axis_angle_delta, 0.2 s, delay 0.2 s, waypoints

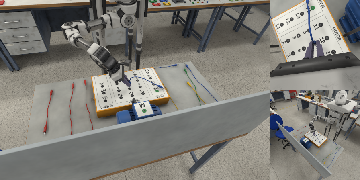R 672 -97 111, 14 55 -83, 97 -23 1, 11. Base. Camera 1271 -270 746, -63 23 -74, 29 96 5

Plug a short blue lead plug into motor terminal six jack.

position: -0.4 0.0 -0.9; gripper: 0.0
base: 0.0 0.0 0.0
